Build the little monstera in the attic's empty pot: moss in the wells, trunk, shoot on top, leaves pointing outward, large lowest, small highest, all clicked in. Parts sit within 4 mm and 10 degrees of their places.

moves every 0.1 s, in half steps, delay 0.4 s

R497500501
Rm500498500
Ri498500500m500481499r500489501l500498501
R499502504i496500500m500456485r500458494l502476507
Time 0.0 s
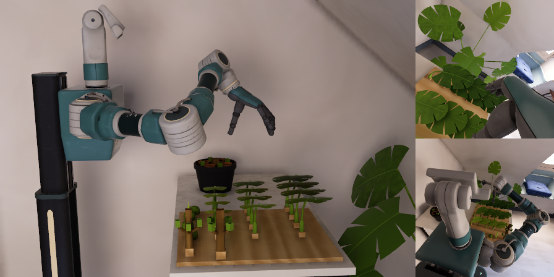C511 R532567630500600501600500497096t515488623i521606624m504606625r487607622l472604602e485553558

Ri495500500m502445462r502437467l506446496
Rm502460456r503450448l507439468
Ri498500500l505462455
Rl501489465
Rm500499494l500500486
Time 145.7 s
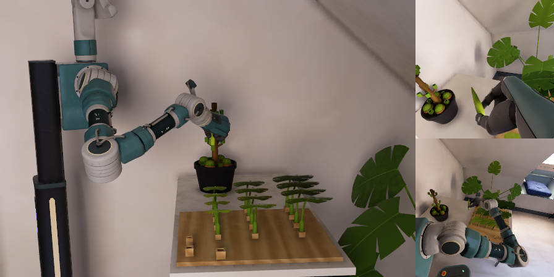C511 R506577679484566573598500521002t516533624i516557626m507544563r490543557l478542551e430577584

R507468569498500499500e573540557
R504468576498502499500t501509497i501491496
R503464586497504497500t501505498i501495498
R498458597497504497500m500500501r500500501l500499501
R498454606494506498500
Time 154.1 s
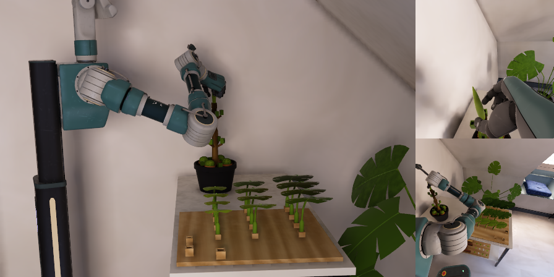C511 R507552758497572569600500505016t515525624i515568625m506543574r490540566l478539560e493569658

Rt500504500i500496500
hold
Rt500504500i500495500
Rt500504500i500495500
Ri500495500
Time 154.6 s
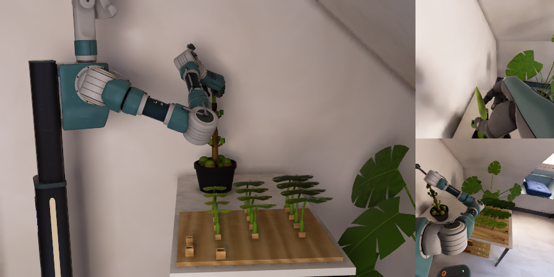C511 R507552759497573568600500505015t515525624i515568625m506543574r490540566l478539560e494568660

Rt500503500i500495500
Rt500504500i500499500
Rt500504500
R496502501t500502500
Rt500505498i501490497l501500499
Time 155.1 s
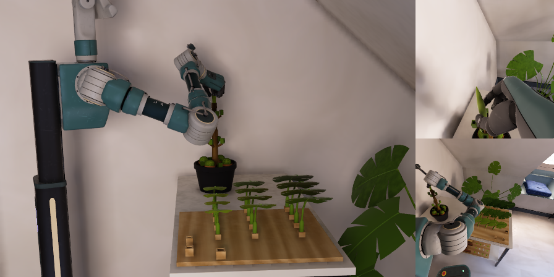C511 R507552759497573568600500505006t515532624i516561626m506543574r490540566l478539560e494568660

Rt501512495i503482494m500500497r500500497l501500497
Rt502518493i504478491
Ri504479492m500500497r500500497l501500497
Ri503480492m500500497r500500497l501500498
Rm500500497r500500497l500500498
R496498501m500500497r500500497l500500498
R496496501
R496494501m500500497r500501497l500501498
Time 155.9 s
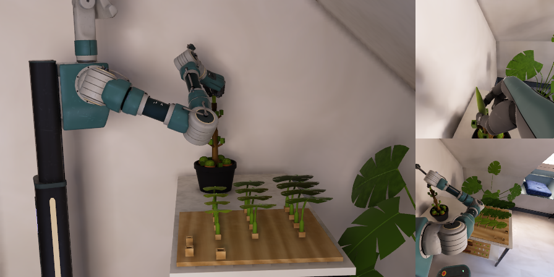C511 R507552759497573568600500505001t516535624i517559625m506543571r491540562l479539556e494568660

hold
hold
R496490501m500500497r499501499l500501499
R496488501
hold
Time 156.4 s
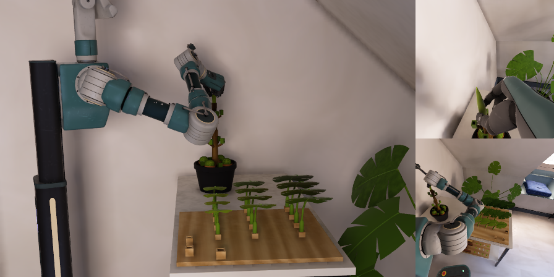C511 R507552759497574568600500505002t515535624i516559625m506544566r491540558l479540553e494568660

R496490499501500498500m500501499r500501499l500501499
R496490499
hold
Rt505518493r500502499
R497500497
R497506497
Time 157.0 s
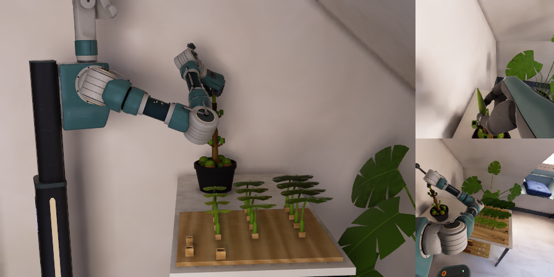C511 R507552759497574567600500504002t514535624i516559625m506544563r490541557l478541552e494568660

R498508495
R498510495
hold
hold
R497506497t504515495i503482493
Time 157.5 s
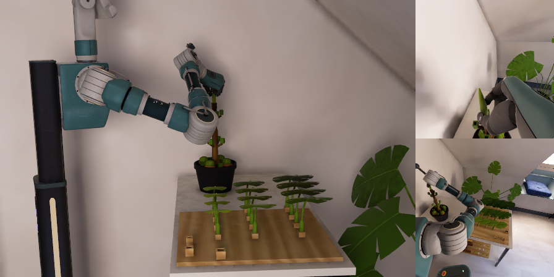C511 R506552760497573568600499505000t514536623i516558625m506545563r490543555l478542551e494568660

R498504495t503511497i502487496
Rt501504499i501496499
Rt500500499i500501500
Rt500499500
Rt500498500i499501500
R499506497t500498500i499501499
